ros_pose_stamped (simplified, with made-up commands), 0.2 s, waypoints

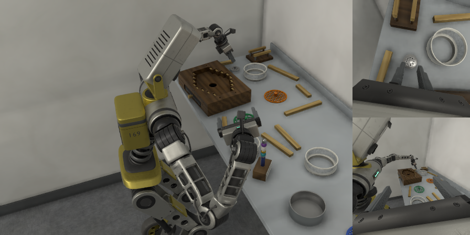R 282 -271 344, 20 97 -12, 95 -16 26, 110. L 544 561 78, 44 4 -90, 9 -100 0, 32. Base. Camera -77 -1284 1174, 12 79 -61, 97 -21 -8
right_pose: {position: {x: 0.2823, y: -0.2713, z: 0.3435}, orientation: {x: -0.513, y: -0.545, z: -0.565, w: 0.347}}
right_gripper: {position: 0.1100}
left_pose: {position: {x: 0.5443, y: 0.5611, z: 0.0783}, orientation: {x: -0.973, y: -0.042, z: -0.225, w: 0.009}}
left_gripper: {position: 0.0317}
base: {forward: 0.0000, left: 0.0000, turn_left: 0.000}

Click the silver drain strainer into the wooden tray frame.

right_pose: {position: {x: 0.2821, y: -0.2714, z: 0.3435}, orientation: {x: -0.513, y: -0.545, z: -0.565, w: 0.347}}
left_pose: {position: {x: 0.5444, y: 0.5619, z: 0.0727}, orientation: {x: -0.973, y: -0.042, z: -0.225, w: 0.010}}
base: {forward: -0.0002, left: 0.0000, turn_left: 0.000}
